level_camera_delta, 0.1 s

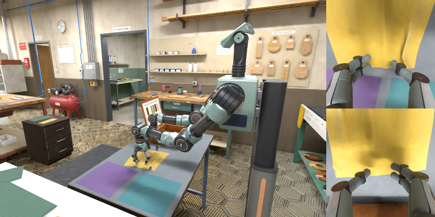R -81 623 1263, -4 100 -7, -93 -2 36, 45, tips 0 -32 145, 12 31 147, -12 31 147. L -143 624 1063, 2 100 8, 94 0 -35, 44, tips 0 31 146, 12 -30 147, -12 -30 147. Base. Camera 1458, 0 24 97, 100 0 0

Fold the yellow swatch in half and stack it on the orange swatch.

R498509502501497500501t500500500i500500500m500500500 L499509500501497501501t500500500i500500500m500500500 B500500500
